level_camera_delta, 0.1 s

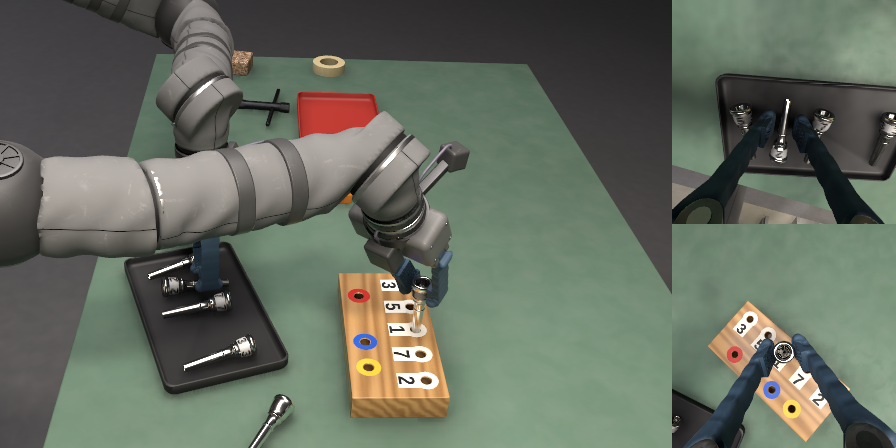R 136 607 793, 30 87 40, 80 0 -60, 21. L -132 676 892, 0 100 0, 30 0 -95, 23. Camera 708, 3 55 83, 100 -6 0

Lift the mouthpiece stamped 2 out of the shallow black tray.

R500506500500500500479 L500506500500500500500
